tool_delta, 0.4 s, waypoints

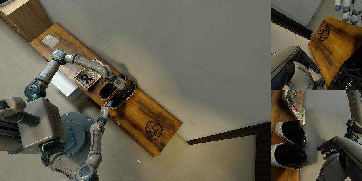R -140 1264 318, 58 73 36, -27 -25 93, 93, tips 15 -10 122, 22 103 119, 4 105 123, -12 106 119, -29 101 99. L -62 1250 492, 20 96 20, -73 1 68, 1, tips 15 -33 122, 16 -62 122, 6 -36 87, -9 -31 78, -18 -32 70. Camera 1849, 3 94 35, 100 -4 0

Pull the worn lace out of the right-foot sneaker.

R533532481494489469500t500500501i500500500m500500500r500500500l499499500 L514499550499500503501t500501500i500500500m500500500r500500500l500500501
